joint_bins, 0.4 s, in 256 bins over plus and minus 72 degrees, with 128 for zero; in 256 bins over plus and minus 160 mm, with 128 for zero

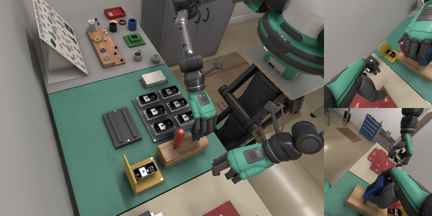R joints 63 31 -78 102 85 -50 -30, 406 74 959, 0 13 -99, 0 99 13, 36, tips 16 20 124, 21 72 125, 4 72 125, -13 70 122, -27 69 109. L joints 110 82 -121 129 58 -47 45, 440 245 1002, -1 -3 -100, -97 26 0, 54, tips 15 -12 124, 23 -81 125, 6 -81 126, -10 -40 66, -21 -40 59. Torso joints 346. Base. Camera 775 337 1584, -35 -49 -80, -89 45 11

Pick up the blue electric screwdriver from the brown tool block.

132 129 131 132 130 124 132 58 128 131 126 128 124 126 128 126 127 128 128 128 128 126 128 128 128 128 128 128 128 128 143 128 128 128 128 128 128 128 128 128 128 128 128 128 128 128 128 128 128 128
